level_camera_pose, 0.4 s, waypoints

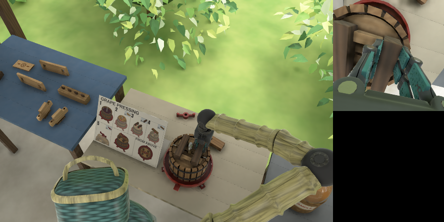R 176 1228 682, 0 100 0, 91 0 -42, 32. Base. Camera 2207, 0 81 59, 100 0 0
R544807421500600500591500458032 B500500500

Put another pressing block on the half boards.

R544809420500600500591500458022
